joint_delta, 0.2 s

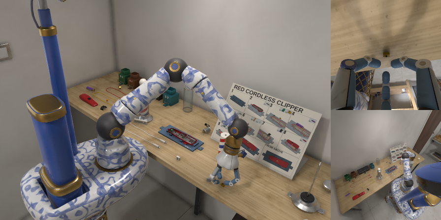R joints 10 51 -55 98 36 61 50, 340 -352 29, -19 2 -98, -58 -81 9, 26, tips 0 -21 133, 18 10 133, -18 11 133. Torso joints 534. Base. Camera -380 -848 872, 56 65 -52, 77 -64 1

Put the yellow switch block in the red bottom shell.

R504507505495504497500499t500500501i500500500m500500500 B500500500
